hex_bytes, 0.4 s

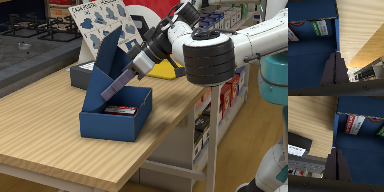R -56 401 1255, -69 70 17, -25 -1 -97, 3. L -101 401 1049, -71 70 13, -17 1 -98, 3. Base. Camera 533, 0 36 93, 100 1 0

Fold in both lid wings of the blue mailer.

92E81484E80D4B3897F8B9247E784D7E94A7772F8C800800800
